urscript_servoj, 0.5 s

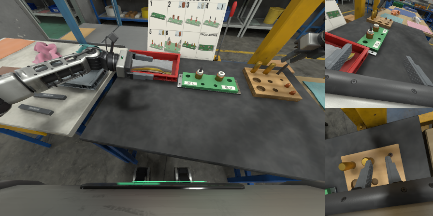R joints 95 63 -95 51 -87 63 -3, 576 -576 929, 46 -8 -88, -17 -99 0, 28. L joints 68 46 -78 86 -27 46 -86, 504 51 938, 7 -98 -21, -100 -7 0, 110. Torso joints 342. Base. Head 0 55. Camera 112 0 1205, 58 0 -82, 0 -100 0
servoj([1.6555, 1.0990, -1.6540, 0.8841, -1.5102, 1.1016, -0.0522]) # right
rq_move(191) # right
servoj([1.1789, 0.7992, -1.3667, 1.5082, -0.4648, 0.8002, -1.5037]) # left
rq_move(0) # left
set_torso([0.342])
set_base([0.000, 0.000, 0.0000])
set_head([0.0008, 0.9583])

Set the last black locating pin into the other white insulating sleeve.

servoj([1.6275, 1.0351, -1.6236, 0.6784, -1.4538, 1.1092, -0.2084]) # right
set_base([0.000, 0.000, 0.0003])
